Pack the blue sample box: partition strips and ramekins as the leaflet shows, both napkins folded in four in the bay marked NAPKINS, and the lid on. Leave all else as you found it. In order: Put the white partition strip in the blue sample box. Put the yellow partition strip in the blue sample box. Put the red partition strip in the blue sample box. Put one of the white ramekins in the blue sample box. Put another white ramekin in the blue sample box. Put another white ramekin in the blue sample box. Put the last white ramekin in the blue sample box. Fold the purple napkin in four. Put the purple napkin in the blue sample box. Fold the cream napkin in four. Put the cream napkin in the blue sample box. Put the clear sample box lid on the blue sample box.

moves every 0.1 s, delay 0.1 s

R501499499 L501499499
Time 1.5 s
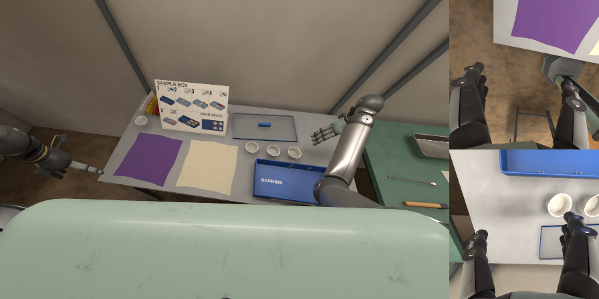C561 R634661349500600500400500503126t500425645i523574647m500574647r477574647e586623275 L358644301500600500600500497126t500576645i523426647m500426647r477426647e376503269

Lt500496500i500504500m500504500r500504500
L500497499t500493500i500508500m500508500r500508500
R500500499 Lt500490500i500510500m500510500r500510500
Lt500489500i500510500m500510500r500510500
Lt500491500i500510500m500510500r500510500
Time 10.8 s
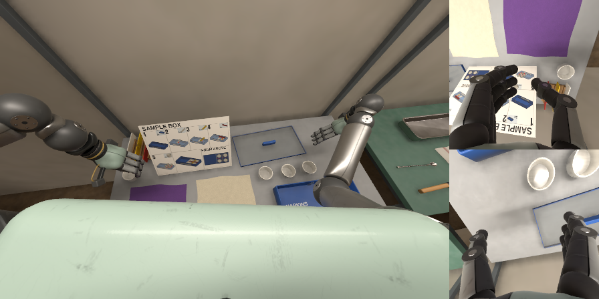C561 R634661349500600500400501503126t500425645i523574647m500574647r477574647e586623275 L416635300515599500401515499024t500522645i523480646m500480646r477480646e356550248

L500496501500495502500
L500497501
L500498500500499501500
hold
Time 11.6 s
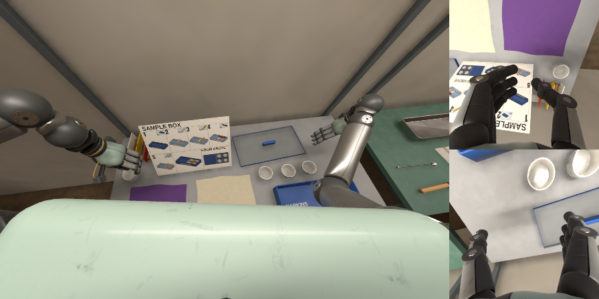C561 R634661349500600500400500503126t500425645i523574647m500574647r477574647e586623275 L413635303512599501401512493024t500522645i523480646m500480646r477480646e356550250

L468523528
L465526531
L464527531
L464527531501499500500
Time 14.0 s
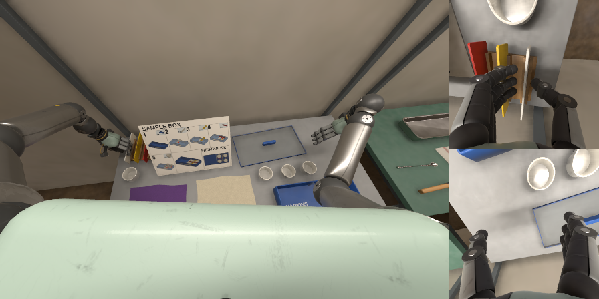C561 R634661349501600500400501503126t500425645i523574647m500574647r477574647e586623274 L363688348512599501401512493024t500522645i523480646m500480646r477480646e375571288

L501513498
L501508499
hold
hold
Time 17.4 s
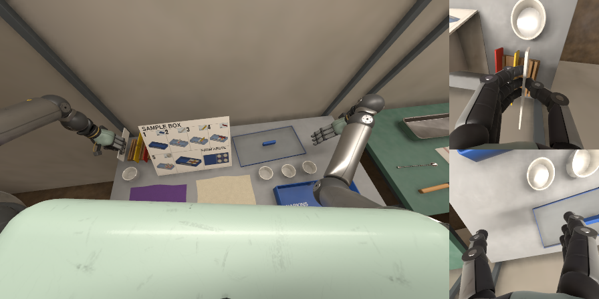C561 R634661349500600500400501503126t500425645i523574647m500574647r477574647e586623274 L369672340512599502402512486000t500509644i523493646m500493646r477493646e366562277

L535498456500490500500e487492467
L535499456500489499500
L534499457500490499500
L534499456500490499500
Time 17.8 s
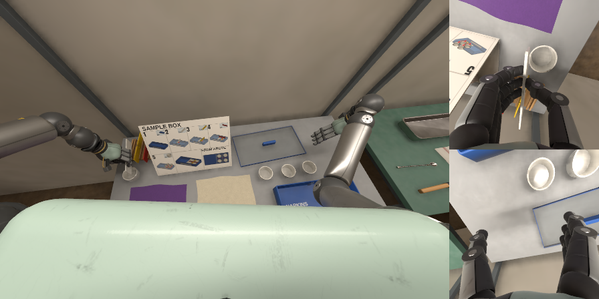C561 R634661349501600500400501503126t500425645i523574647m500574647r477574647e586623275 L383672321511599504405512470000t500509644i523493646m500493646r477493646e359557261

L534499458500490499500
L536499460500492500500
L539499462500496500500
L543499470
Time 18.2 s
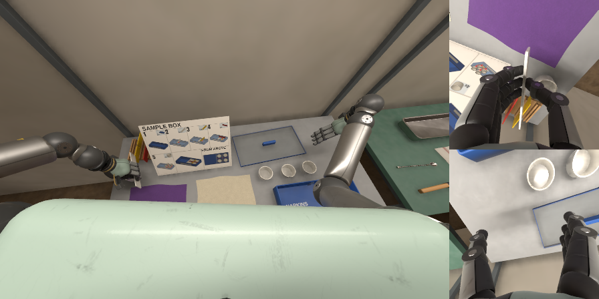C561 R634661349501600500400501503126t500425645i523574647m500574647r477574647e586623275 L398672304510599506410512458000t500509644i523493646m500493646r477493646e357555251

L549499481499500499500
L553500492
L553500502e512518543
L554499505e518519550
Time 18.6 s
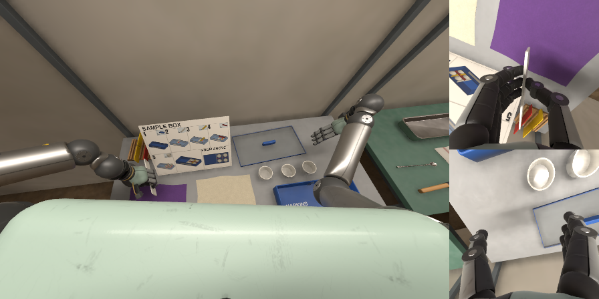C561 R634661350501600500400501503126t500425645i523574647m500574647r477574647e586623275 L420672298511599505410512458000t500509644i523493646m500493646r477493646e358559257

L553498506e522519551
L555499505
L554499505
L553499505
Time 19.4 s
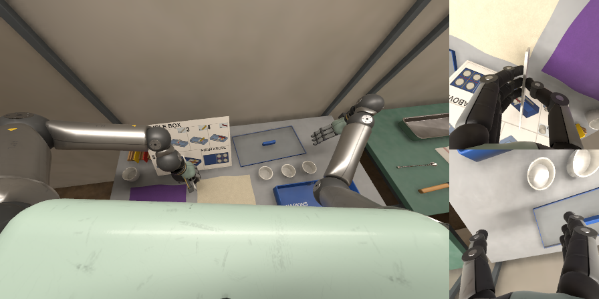C561 R634661349501600500400501503126t500425645i523574647m500574647r477574647e586623274 L466671303511599505410512458000t500509644i523493646m500493646r477493646e385575299

L554498506
L553499505e555507527
L552499505e557495527
L553499506e559494522
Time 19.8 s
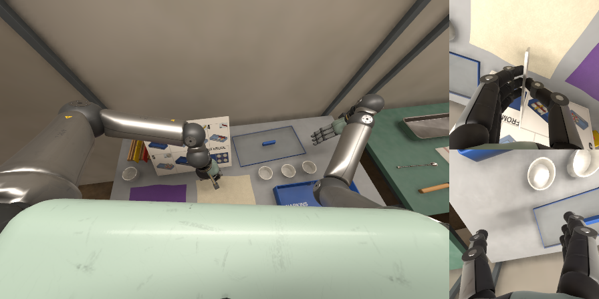C561 R634661349500600500400500503126t500425645i523574647m500574647r477574647e585623274 L489671306510599505410512458000t500509644i523493646m500493646r477493646e409580313

L553498506e554498515
L552499505e554495511
L552499506e555489509
L545498507e547492504
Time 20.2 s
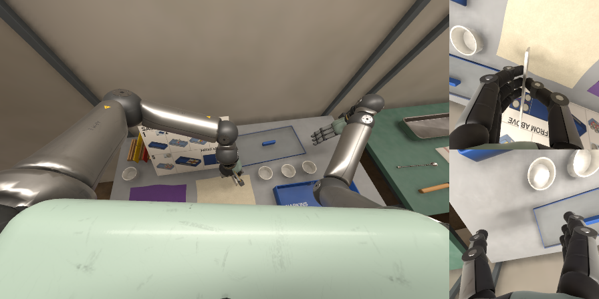C561 R634661349500600500400500503126t500425645i523574647m500574647r477574647e585623274 L512671309510599505410511458000t500509644i523493646m500493646r477493646e434578321

L533498509500499499500e531497500
L520498509t500471481m500517491r500518491
L507499504
hold
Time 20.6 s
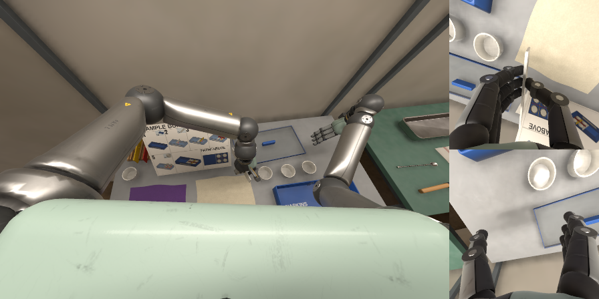C561 R633661349500600500400500503126t500425645i523574647m500574647r477574647e585623274 L525671313511599505410512457000t500509644i523493646m500493646r477493646e449575322

hold
hold
L499499499
hold
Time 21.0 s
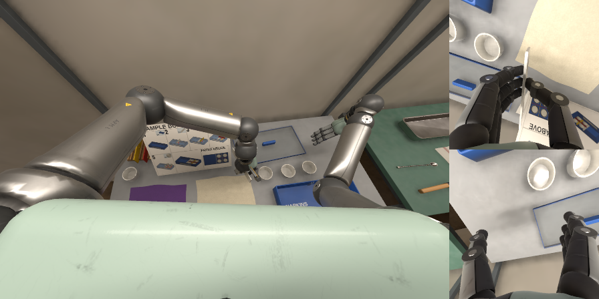C561 R633661349500600500400500503126t500425645i523574647m500574647r477574647e585623274 L526671313511599505410512457000t500509644i523493646m500493646r477493646e449575322

L497500500
hold
hold
hold
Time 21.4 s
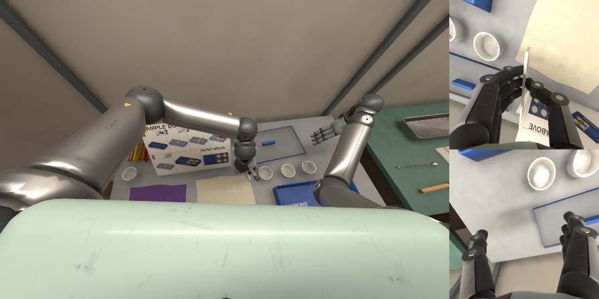C561 R633661349500600500400500503126t500425645i523574647m500574647r477574647e585623274 L525671313511599505410512457000t500509644i523493646m500493646r477493646e449576322

hold
B499498499
B497491495
B494481489
B490471482
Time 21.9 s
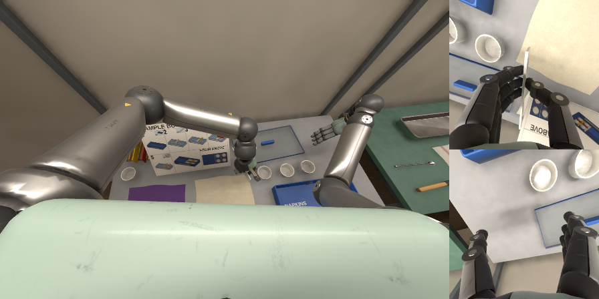C561 R634661349501600499400501503126t500425645i523574647m500574647r477574647e586623274 L526671313511599505410512457000t500509644i523493646m500493646r477493646e449576321

B486462477
B483454473
B481449470
B480444466
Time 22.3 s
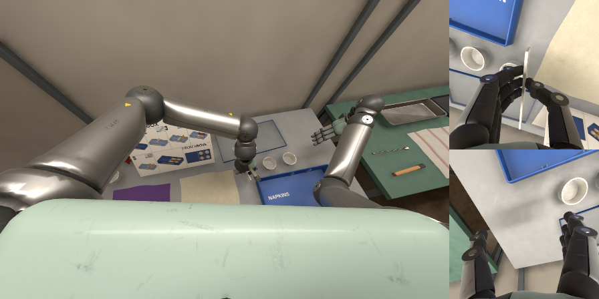C561 R634661348501600500400501503126t500425645i523574647m500574647r477574647e582623276 L525671313511599505410512457000t500509644i523493646m500493646r477493646e445576322

B478442464
B478442464
B478443465
B480444466
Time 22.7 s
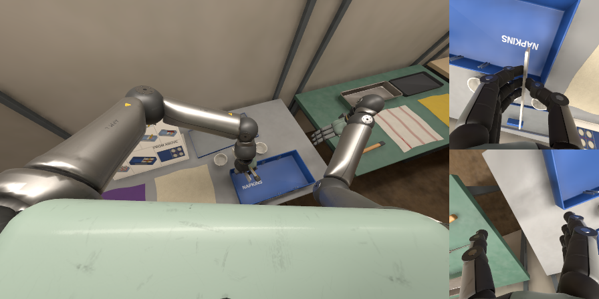C561 R633662349500600500400500503126t500425645i523574647m500574647r477574647e581623276 L525671313511599505410512457000t500509644i523493646m500493646r477493646e444576322

B481448468
B483454471
B486461476
B489470482
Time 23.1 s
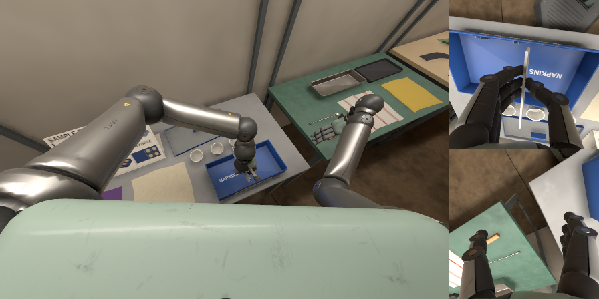C561 R633662349500600500400500503126t500425645i523574647m500574647r477574647e581623276 L524671313511599505410512457000t500509644i523493646m500493646r477493646e444576322

B492479488
B496489493
hold
hold
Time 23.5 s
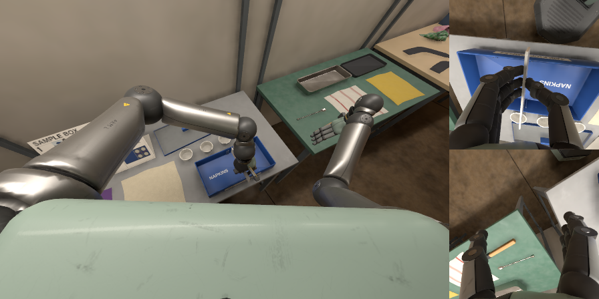C561 R632661350500600500400500503126t500425645i523574647m500574647r477574647e583623275 L524671314511599505410512457000t500509644i523493646m500493646r477493646e446576322

hold
hold
hold
hold
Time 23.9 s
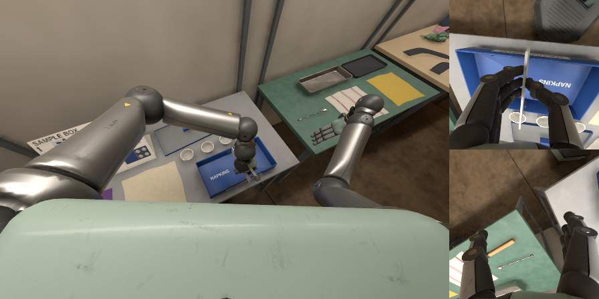C561 R634661349500600500400501503126t500425645i523574647m500574647r477574647e586623274 L525671313511599505410512457000t500509644i523493646m500493646r477493646e449576321

hold
hold
hold
L494499508
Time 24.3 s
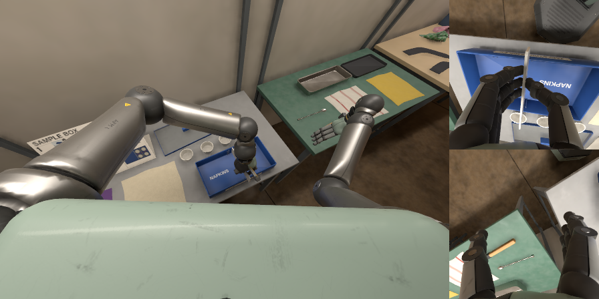C561 R633661349500600500400500503126t500425645i523574647m500574647r477574647e585623274 L525671313511599505410512457000t500509644i523493646m500493646r477493646e449576322

L490499517
L488499520t500471482r500518490
L489499517
L493499510
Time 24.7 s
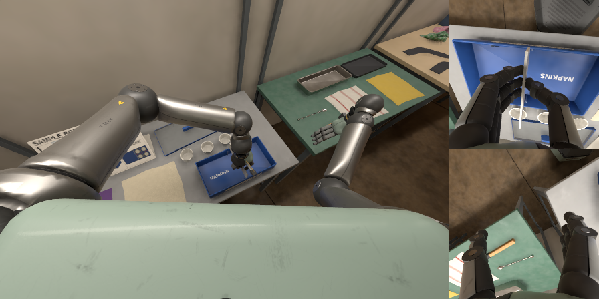C561 R633661349500600500400500503126t500425645i523574647m500574647r477574647e585623274 L521671320511599505410512457000t500509644i523493646m500493646r477493646e445575322

hold
L499499499
hold
L499500499
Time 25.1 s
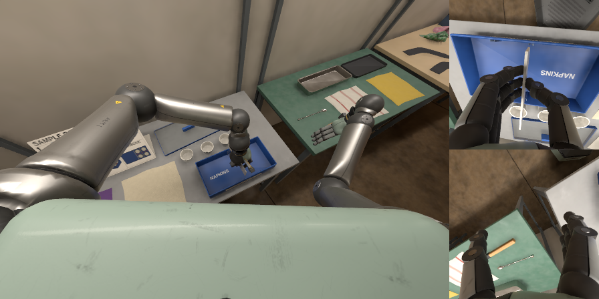C561 R633661349500600500400500503126t500425645i523574647m500574647r477574647e585623274 L520671322511599505410512457000t500509644i523493646m500493646r477494646e444574322

L499506498496500498500
L499513497493500496500
L498516498494500496500
L498515500497500498500
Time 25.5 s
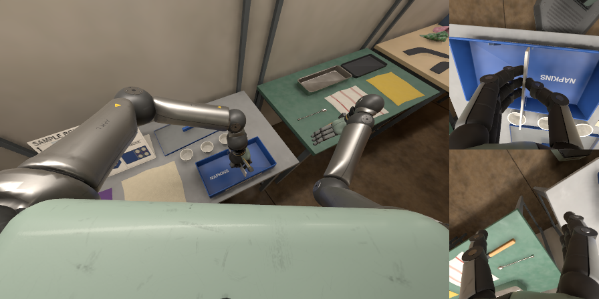C561 R633661349500600500400500503126t500425645i523574647m500574647r477574647e585623274 L520675321514599499411512457000t500509644i523493646m500493646r477494646e442576322

L498509501
L497504503
L499506500505500502500
L500514496509500504500
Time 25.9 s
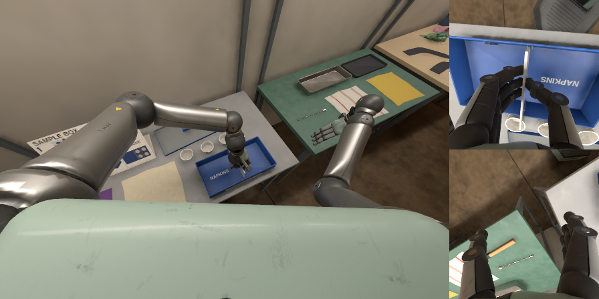C561 R633661349500600500400500503126t500425645i523574647m500574647r477574647e585623274 L520679322515599497411512456000t500509644i523493646m500493646r477494646e441579321

L501519495507500503500e515507497
L500521497503500501500
L499521498
L499522498
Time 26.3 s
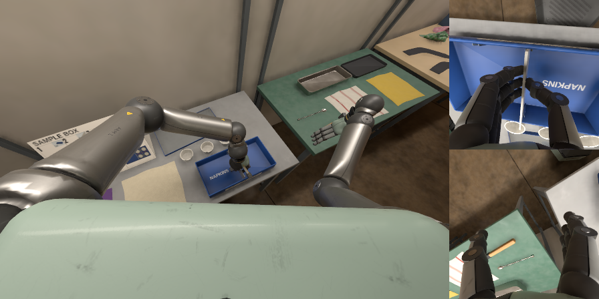C561 R633661349500600500400500503126t500425645i523574647m500574647r477574647e585623274 L520688321511599506410512458000t500509644i523493646m500493646r477494646e445582319

L499518498
L499511498
L499505499
L499501499
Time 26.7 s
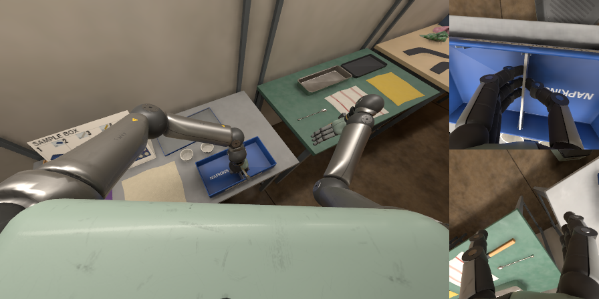C561 R633661349500600500400500503126t500425645i523574647m500574647r477574647e585623274 L520695321511599506410513458000t500509644i523493646m500493646r477494646e447587317

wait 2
Lt500478487i500513494m500513493r500514493
Lt500492496i500504498m500505498r500505498
Lt500501500i500499500m500499500r500499500
hold
Li500499500m500499500
Lt500500499r500499500
Lt500502500i500497500m500497500r500497500
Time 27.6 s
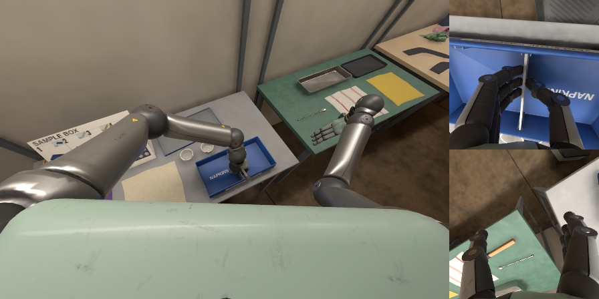C561 R633661349500600500400500503126t500425645i523574647m500574647r477574647e585623274 L520695321511599506410513458002t500511644i523491646m500491646r477492646e447587317

Lt500507500i500492500m500492500r500492500
Lt500511500i500491500m500490500r500490500
Lt500508500
Li500496500m500496500r500496500
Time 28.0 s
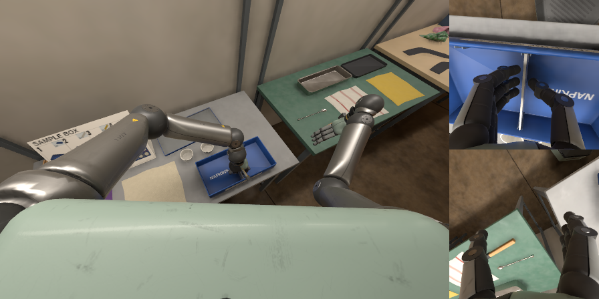C561 R633661349500600500400500503126t500425645i523574647m500574647r477574647e585623274 L520695321511599506410513458017t500518644i523484646m500484646r477484646e447587317

hold
hold
hold
hold
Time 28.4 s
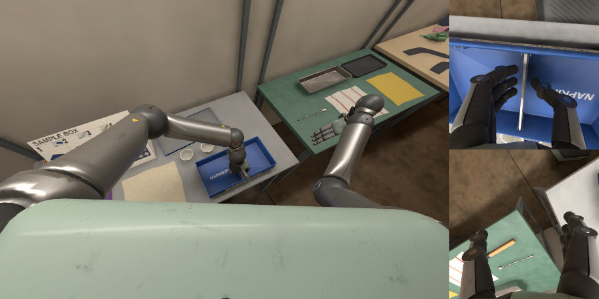C561 R633661349500600500400500503126t500425645i523574647m500574647r477574647e585623274 L520695321511599506410513458022t500521644i523481646m500481646r477481646e447587317

R491500498500501500500t500503500i500497500m500497500r500497500 L500489499
R480501496500503500500t500507500i500493500m500493500r500493500 L499477499
R466502495501505501500t500509500i500491500m500491500r500491500 L498465499e496481509
R455503494501507501500t500510500i500490500m500490500r500490500 L495460497e493477510
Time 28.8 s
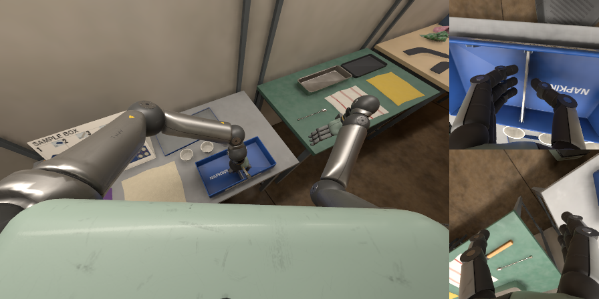C561 R628662348500600500400500506121t500430645i523568647m500568647r477568647e583624273 L520689321511599506410513458022t500521644i523481646m500481646r477481646e445585318

R448504492500507501500t500509500i500490500m500490500r500490500 L481465493
R446505492500508502500t500508499i500490499m500490499r500490499 L465475487
R446505493501508502500t500506499i500489499m500489499r500489499 L454486484
R447504493501508502500t500506500i500489500m500489500r500489500 L451494483
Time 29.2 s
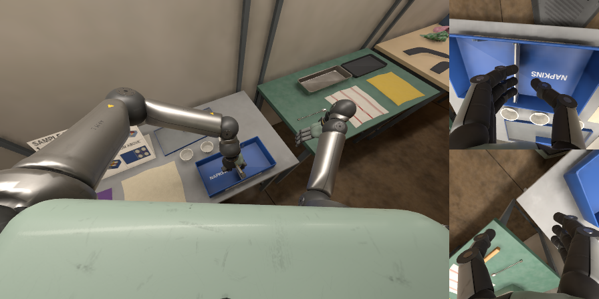C561 R606664346498600501402498518097t500440645i523555647m500555647r477555647e574630266 L510675317512599506410513458022t500521644i523481646m500481646r477481646e436577321

R447505493501508502500t500507500i500489500m500489500r500489500 L449498482e454494492
R447505493500508502500t500508499i500489500m500489500r500489500 L450499481e454493489
R447505492500508502500t500509500i500489500m500489500r500489500 L450498481e453494485
R448505492501508502500t500510500i500489500m500489500r500489500 L450499481e452494481
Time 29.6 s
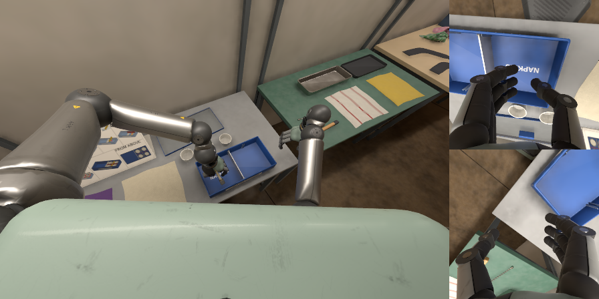C561 R584667343496600502404496529077t500447645i523542646m500542646r477542646e567633258 L489675310512599506410513458022t500521644i523481646m500481646r477481646e416574318

R447505493501508502500t500510500i500488500m500488500r500488500 L449498482
R447505493501507502500t500510500i500488500m500488500r500488500 L449498482
R447506492500508502500t500510500i500488500m500488500r500488500 L450499481
R448505493500508502500t500510500i500490500m500490500r500490500 L450499481
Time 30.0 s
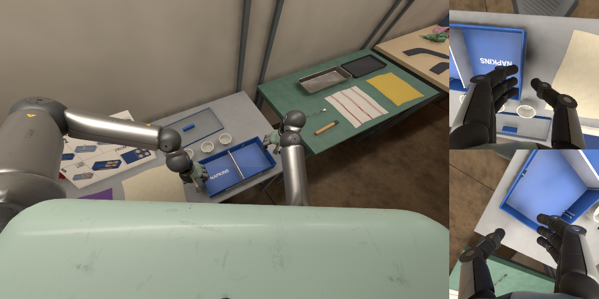C561 R561670341495600504409494540053t500458645i523528647m500528647r477528647e562635252 L467674302512599505410513458022t500521644i523481646m500481646r477481646e394572308

R449505493501508502500t500511500i500495500m500495500r500495500e495501497 L451498482501500501500e454487458
R449505493501507502500t500512500i500497500m500497500r500497500 L451498482e457484454
R448505493501508502500t500512500 L451498482
R448505493501508502500t500504499i500497500m500497500r500497500 L451498481
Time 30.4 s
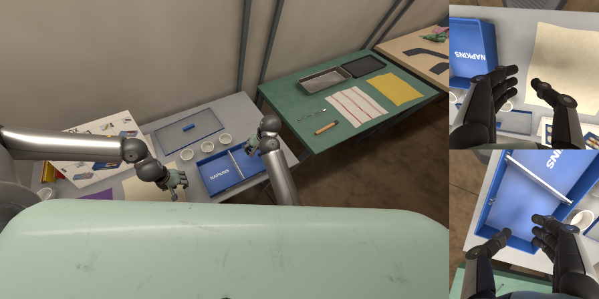C561 R538673338493600505414492551033t500470645i523521647m500521647r477521647e560635250 L446673295511599506410513458022t500521644i523481646m500481646r477481646e374567289

R448505493500508502500t500512496i500492498m500492498r500492498 L449498481
R449505492500507502500t500503500i500499500m500499500r500499500 L450498482
R454504493501507502500t500503500i500500499m500500499r500500499 L451498482
R460504494501506502500t500509498i500498499m500498499r500498499 L451498482
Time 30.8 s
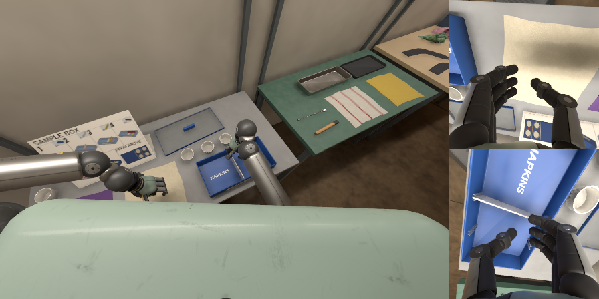C561 R515675336492599507421490560021t500478644i523517646m500517646r477517646e556635252 L424673287511599506410513458022t500521644i523481646m500481646r477481646e360559262

R473502496501504502500t500500501i500503501m500503501r500503501 L456498483
R485501497500502501500t500499501i500503501m500503501r500503501 L461498485
R495501498 L474498490e501493470
L485499494
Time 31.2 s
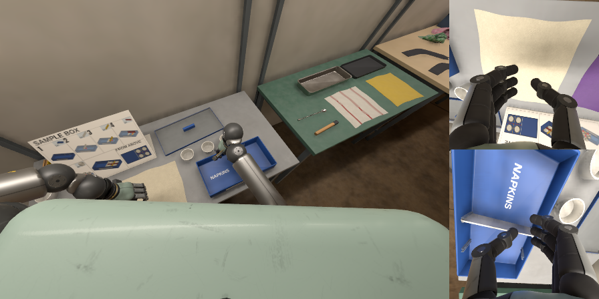C561 R505677335491599508425488565022t500480644i523519646m500519646r477519646e553634254 L406672281512599506410513458022t500521644i523481646m500481646r477481646e357552239

L495499498
L499499498
hold
R501499499
hold
